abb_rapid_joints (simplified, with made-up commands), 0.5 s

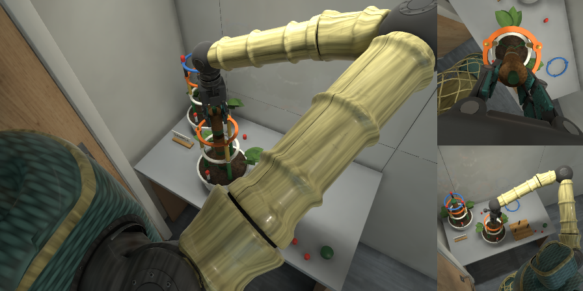R joints 113 32 62 118 -79 -68 46, 622 -37 410, 0 0 -100, 54 -84 0, 43. Torso joints 807. Base. Camera 37 -346 1051, 56 30 -77, 37 -93 -10
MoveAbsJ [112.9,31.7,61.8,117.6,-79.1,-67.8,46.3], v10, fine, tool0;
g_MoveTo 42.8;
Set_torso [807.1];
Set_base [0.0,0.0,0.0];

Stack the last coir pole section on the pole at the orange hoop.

MoveAbsJ [112.2,31.3,60.8,117.4,-80.2,-66.6,46.7], v30, fine, tool0;
g_MoveTo 32.6;
